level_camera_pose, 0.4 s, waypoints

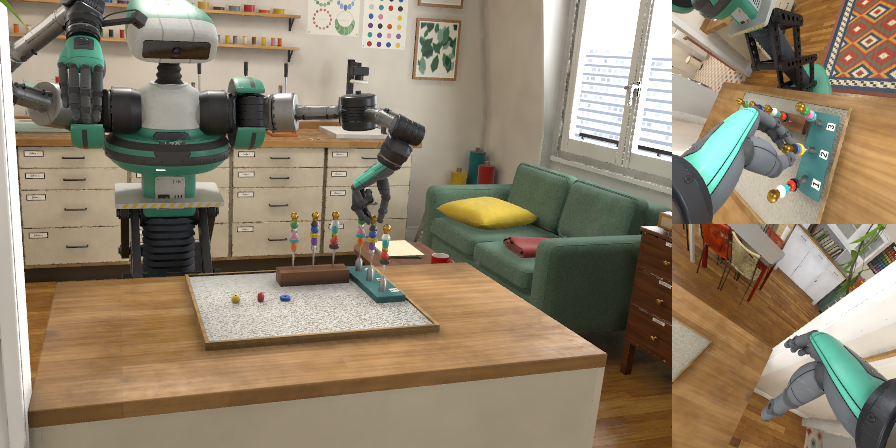R -436 139 1276, 0 100 0, 30 0 -95, 96, tips 15 -12 123, 21 106 124, 4 106 125, -13 107 122, -28 104 102. L 107 382 1561, 16 98 -8, 91 -18 -38, 10, tips 16 -33 124, 23 -58 125, 6 -57 125, -10 -43 56, -22 -41 51. Base. Camera 563, 1 25 97, 100 -5 0
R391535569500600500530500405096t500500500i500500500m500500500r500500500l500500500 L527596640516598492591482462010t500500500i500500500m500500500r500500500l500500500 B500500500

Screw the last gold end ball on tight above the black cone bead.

L527596640508599485549483415000t498488497i499504498m500505498
